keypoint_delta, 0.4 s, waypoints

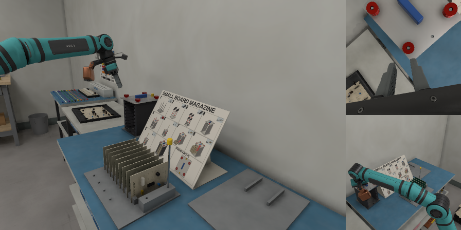R -285 199 1073, 33 94 8, 21 1 -98, 26. Base. Camera 463, 1 32 95, 100 -4 0

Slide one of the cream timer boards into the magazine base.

R496506459527486500512493516 B500500500
